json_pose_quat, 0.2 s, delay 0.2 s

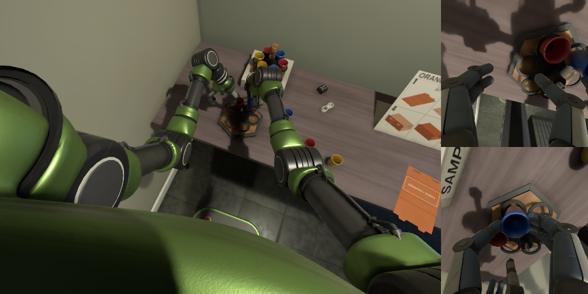R 668 79 920, -2 -2 -100, -76 -65 3, 36, tips 0 -27 145, 12 27 146, -12 27 146. L 616 199 932, 0 2 -100, 18 -98 -2, 68, tips 0 43 146, 12 -42 147, -12 -42 147. Base. Camera 90 21 1717, 37 13 -92, 34 -94 0
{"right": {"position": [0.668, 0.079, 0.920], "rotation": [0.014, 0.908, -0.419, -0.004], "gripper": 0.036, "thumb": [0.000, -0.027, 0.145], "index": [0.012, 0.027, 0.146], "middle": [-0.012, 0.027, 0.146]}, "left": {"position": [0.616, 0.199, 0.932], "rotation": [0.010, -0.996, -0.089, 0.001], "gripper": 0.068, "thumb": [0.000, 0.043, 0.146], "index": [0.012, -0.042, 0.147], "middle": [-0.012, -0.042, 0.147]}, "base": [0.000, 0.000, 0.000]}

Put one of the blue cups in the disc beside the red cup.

{"right": {"position": [0.668, 0.079, 0.894], "rotation": [0.014, 0.908, -0.419, -0.003], "gripper": 0.022, "thumb": [0.000, -0.018, 0.143], "index": [0.012, 0.020, 0.145], "middle": [-0.012, 0.019, 0.145]}, "left": {"middle": [-0.012, -0.043, 0.147]}}
